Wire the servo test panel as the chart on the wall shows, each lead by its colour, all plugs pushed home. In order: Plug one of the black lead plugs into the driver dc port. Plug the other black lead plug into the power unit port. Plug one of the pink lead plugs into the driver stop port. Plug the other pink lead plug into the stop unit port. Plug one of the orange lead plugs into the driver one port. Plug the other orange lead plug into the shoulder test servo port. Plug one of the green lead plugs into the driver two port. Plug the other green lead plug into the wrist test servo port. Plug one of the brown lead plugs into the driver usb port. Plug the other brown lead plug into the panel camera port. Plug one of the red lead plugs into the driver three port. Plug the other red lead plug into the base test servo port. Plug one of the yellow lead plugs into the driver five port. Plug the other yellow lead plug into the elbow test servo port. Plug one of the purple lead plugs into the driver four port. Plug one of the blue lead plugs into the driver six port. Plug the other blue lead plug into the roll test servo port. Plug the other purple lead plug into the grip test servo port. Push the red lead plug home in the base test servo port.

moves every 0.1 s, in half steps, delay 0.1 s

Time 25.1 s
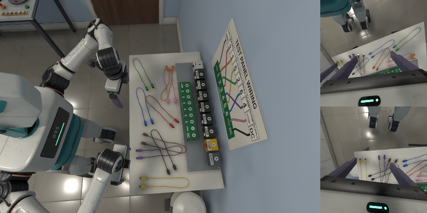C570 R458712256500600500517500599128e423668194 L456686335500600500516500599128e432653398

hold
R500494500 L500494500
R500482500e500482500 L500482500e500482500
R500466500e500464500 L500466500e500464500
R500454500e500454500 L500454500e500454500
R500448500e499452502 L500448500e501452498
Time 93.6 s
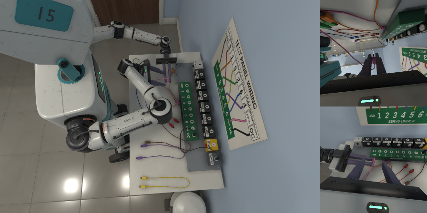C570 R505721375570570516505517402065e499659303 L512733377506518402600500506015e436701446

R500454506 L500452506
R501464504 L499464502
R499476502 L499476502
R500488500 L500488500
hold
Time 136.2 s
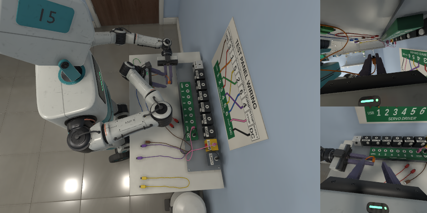C570 R507726374570570516505517402064e500664302 L514739376505517402600500505015e438708440

R512510502
R525522506
R534532506501500498500
R536534507
R529528507
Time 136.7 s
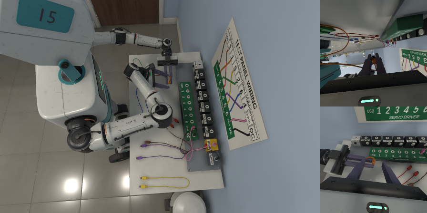C570 R513732375570569516505517402064e500667301 L514739376505517402600500505015e438708440

R520518504
R510508501
L499498497500500500500
hold
R503502499498500499460
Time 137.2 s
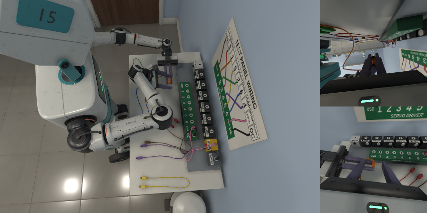C570 R516735376570569516505518402064e500669300 L514739376505517402600500505015e438708440

R503502499498500499460
R500502500500502500460
R500502500500502500460
R501502496497502501468
hold
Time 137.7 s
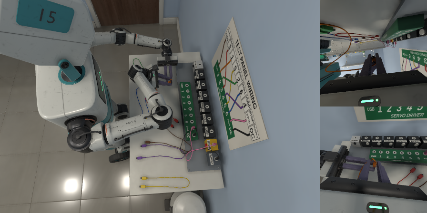C570 R516735376570569517505518402025e500669300 L514739375505518402600500505015e438708440

hold
hold
hold
hold
hold
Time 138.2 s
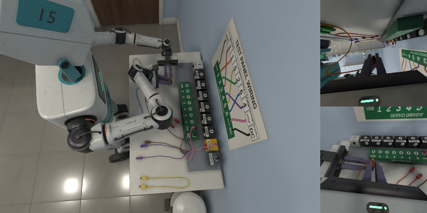C570 R516735376570570516505517402011e500669300 L514739376505518402600500505015e438708440

hold
hold
hold
hold
hold
